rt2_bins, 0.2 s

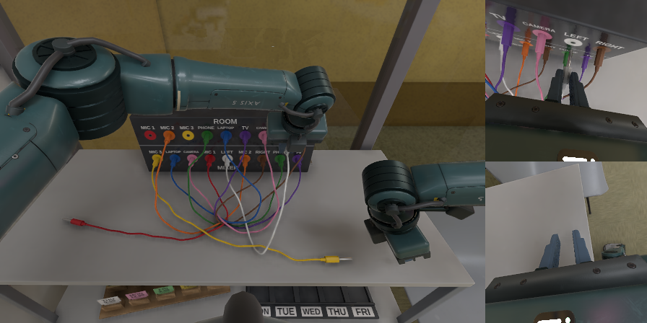R 347 -309 850, 1 -49 -87, -100 -2 0, 23. L 553 -103 940, 47 0 -88, 0 -100 0, 13. Base. Head 0 41. Camera 113 0 1281, 75 0 -66, 0 -100 0

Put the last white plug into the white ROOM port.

0 128 128 128 128 128 128 203 132 128 129 128 128 128 254 128 128 128 128 128
